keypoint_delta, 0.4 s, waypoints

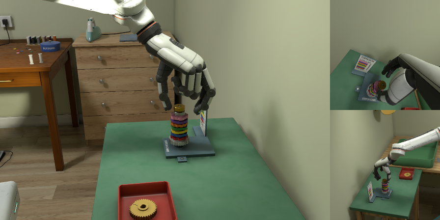R 46 319 797, 0 100 0, 98 0 -20, 59, tips 22 26 177, 34 107 178, 9 107 178, -14 57 94, -31 55 85. Base. Camera 454, 0 39 92, 100 1 0

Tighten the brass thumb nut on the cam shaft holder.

R498500500530500475468500525t500517498i500488499m500488498r500500499l501500498 B500500500
